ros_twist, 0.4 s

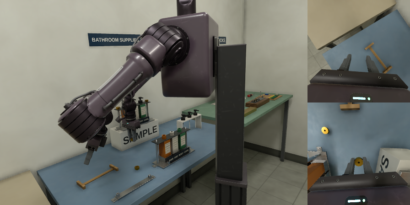R 463 -197 111, 0 0 -100, 96 -29 0, 24. L 457 185 183, 40 17 -90, 47 -88 4, 46. Base. Camera -142 786 589, 40 -89 -22, -91 -40 -7

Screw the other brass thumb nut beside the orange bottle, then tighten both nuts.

right_twist: {linear: {x: -0.107, y: -0.065, z: 0.078}, angular: {x: 0.00, y: 0.00, z: 0.00}}
right_gripper: {position: 0.018}
left_twist: {linear: {x: -0.050, y: -0.135, z: -0.060}, angular: {x: -0.13, y: 0.23, z: 0.61}}
left_gripper: {position: 0.046}
cmd_vel: {linear: {x: 0.000, y: 0.000}, angular: {z: 0.000}}
